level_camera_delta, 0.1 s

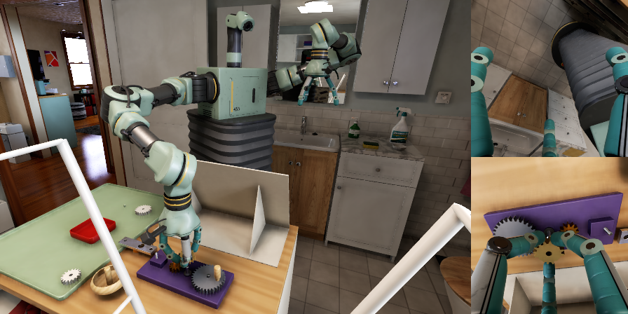R -123 443 492, 0 100 0, -48 0 88, 31, tips 0 -15 146, 9 5 146, -39 22 147. L 307 121 991, 0 100 0, -78 0 -62, 142, tips 0 82 147, 71 -41 147, -71 -41 147. Base. Camera 526, 1 34 94, 100 -2 0

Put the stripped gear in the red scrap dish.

R468487518500507501485t500504499i495499498m507497499 L500500500 B500500500
